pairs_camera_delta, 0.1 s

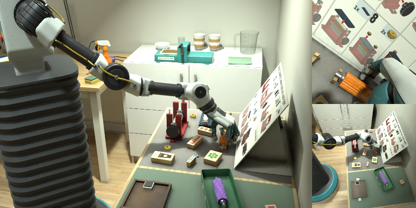R 266 134 1364, 4 91 42, 97 7 -25, 45, tips 15 17 125, 24 77 125, 6 77 126, -10 40 66, -21 39 59. Base. Camera 728, -4 -91 -42

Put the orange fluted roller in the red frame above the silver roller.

position x=+0 y=+0 z=+0 grip=-16 thumb thumb_x=+0 thumb_y=+12 thumb_z=+0 index index_x=+0 index_y=-12 index_z=+0 middle middle_x=+0 middle_y=-12 middle_z=+0 ring ring_x=+0 ring_y=+0 ring_z=+0 little little_x=+0 little_y=+0 little_z=+0 | base forward=+0 left=+0 turn_left=+0.0
